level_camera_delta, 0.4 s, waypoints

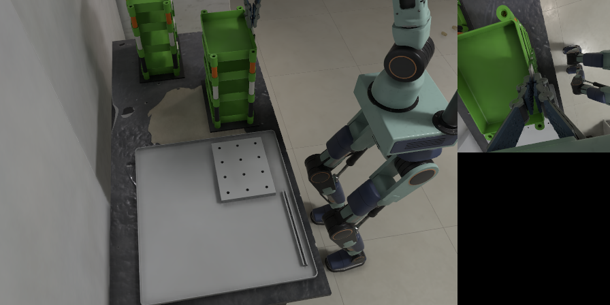R 63 773 1101, 0 100 3, 99 -1 16, 3. Base. Camera 1128, -1 80 60, 100 1 0

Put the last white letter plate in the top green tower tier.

R500508501500500500497 B500500500
